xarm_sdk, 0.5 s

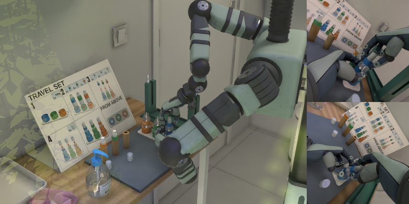R 404 11 100, 0 1 -100, 99 11 0, 16, tips 13 24 104, 21 54 105, 5 52 104, -8 35 48. L 405 17 69, 3 -100 -6, -100 -3 1, 24, tips 12 -21 104, 19 -58 105, 6 -59 105, -8 -36 47. Base. Camera -63 1332 953, 33 -81 -48, -93 -37 0
right.set_servo_cartesian([403.7, 11.3, 99.9, -179.9, -0.4, 96.4])
right.set_gripper_position(170)
right.move_thumb(12.8, 24.5, 103.9)
right.move_index(20.5, 54.1, 105.1)
right.move_middle(4.8, 52.5, 104.4)
right.move_ring(-8.1, 34.7, 47.8)
left.set_servo_cartesian([404.8, 16.6, 69.0, 172.8, -86.7, -80.9])
left.set_gripper_position(255)
left.move_thumb(12.1, -21.4, 104.0)
left.move_index(19.4, -57.8, 104.9)
left.move_middle(5.8, -58.6, 104.6)
left.move_ring(-8.2, -35.8, 47.1)
base.move(0.0, 0.0, 0.0)

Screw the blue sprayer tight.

right.set_servo_cartesian([403.4, 11.3, 99.6, -180.1, -0.3, 95.1])
right.set_gripper_position(227)
right.move_thumb(12.1, 20.7, 104.1)
right.move_index(20.5, 57.6, 105.4)
right.move_middle(4.8, 56.4, 104.3)
right.move_ring(-8.1, 34.7, 47.7)
left.set_servo_cartesian([406.1, 15.5, 68.6, 171.5, -86.6, -79.4])
left.set_gripper_position(102)
left.move_thumb(17.8, -59.1, 85.4)
left.move_index(17.6, -39.1, 98.3)
left.move_middle(4.0, -39.4, 96.4)
left.move_ring(-8.1, -35.9, 47.0)
base.move(0.1, -0.1, 0.0)
